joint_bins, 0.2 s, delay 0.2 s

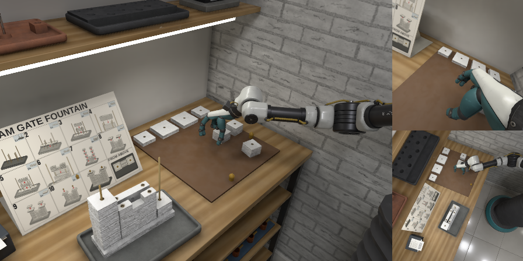R joints 7 53 78 38 -52 50, 469 -617 891, 20 19 -96, 66 -75 -1, 67, tips 15 6 125, 24 88 126, 6 88 125, -10 40 66, -21 39 60. Torso joints 390. Base. Camera 631 341 1575, -9 -82 -56, -100 7 6

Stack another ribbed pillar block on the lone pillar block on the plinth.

131 135 103 151 138 98 178 128 128 128 128 128 128 128 128 128 128 128 128 128 128 128 128 128 128 128
